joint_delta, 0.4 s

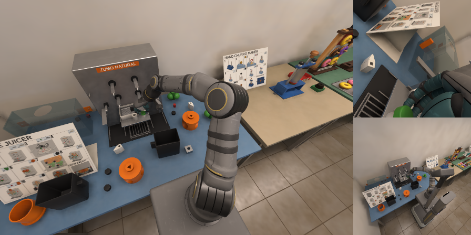R joints 37 37 53 96 4 39 -76, 530 122 240, 15 -5 -99, 26 97 -1, 17, tips 11 24 104, 18 56 104, 4 52 105. Torso joints 577. Base. Camera 11 131 785, 60 -23 -77, -36 -93 0

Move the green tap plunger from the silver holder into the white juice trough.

R269577334343446439733485t500508498i500498500m500494497 B500500500
